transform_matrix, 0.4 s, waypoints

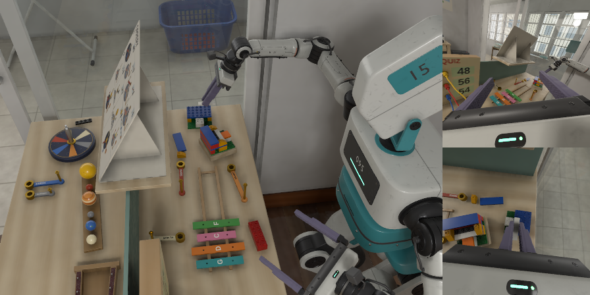R 496 -544 105, 49 -4 -87, -9 -100 -1, 15. L 413 179 268, 58 -81 -7, -73 -56 38, 128. Base. Camera 650 701 1165, -12 -68 -72, -99 17 0
right matrix: 0.865 -0.088 0.494 0.496 -0.079 -0.996 -0.039 -0.544 0.496 -0.005 -0.869 0.105; gripper: 0.015
left matrix: 0.345 -0.735 0.584 0.413 0.169 -0.563 -0.809 0.179 0.923 0.378 -0.070 0.268; gripper: 0.128
base: 0.000 0.000 0.000

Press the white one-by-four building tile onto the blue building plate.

right matrix: 0.861 -0.091 0.500 0.526 -0.078 -0.996 -0.046 -0.546 0.502 0.000 -0.865 0.062; gripper: 0.000
left matrix: 0.345 -0.735 0.583 0.413 0.169 -0.562 -0.809 0.179 0.923 0.378 -0.070 0.268
